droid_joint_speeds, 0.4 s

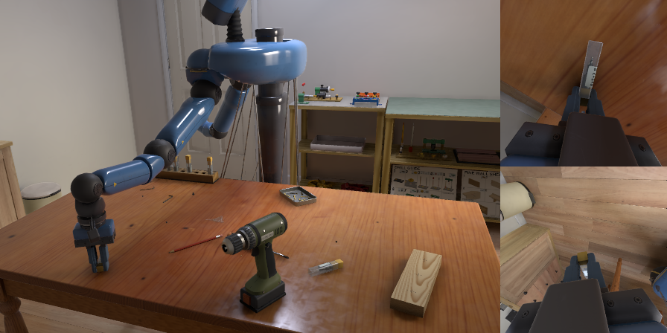R joints 35 32 69 28 -91 47, 612 -463 665, 40 29 -87, -89 -11 -45, 17. L joints 85 62 37 0 -98 -147, 137 870 767, 0 0 -100, -89 -46 0, 17. Torso joints 457. Base. Camera -551 1679 1367, 29 -90 -32, -96 -29 -3

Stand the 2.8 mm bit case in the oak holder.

[-0.19, -0.49, 0.79, 0.16, 0.09, -0.15, 0.87, 0.03, -0.08, 0.64, 0.14, -0.39, -0.09, 0.86, 0.000, 0.000, 0.000, 0.000]
